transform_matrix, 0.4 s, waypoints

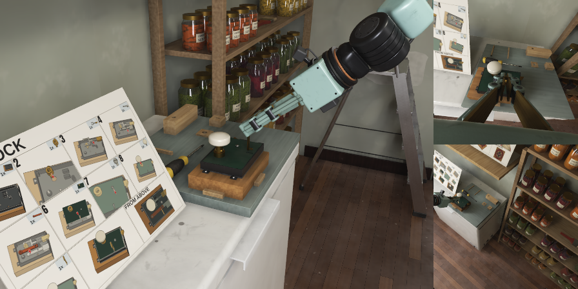R 903 534 154, 76 -1 -65, 0 -100 1, 4. Camera 592 1430 559, 37 -82 -43, -91 -41 0
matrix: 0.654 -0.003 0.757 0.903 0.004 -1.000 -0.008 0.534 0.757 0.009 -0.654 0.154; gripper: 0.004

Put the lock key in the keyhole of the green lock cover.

matrix: 0.657 0.002 0.754 0.903 0.004 -1.000 -0.001 0.534 0.754 0.003 -0.657 0.152; gripper: 0.000
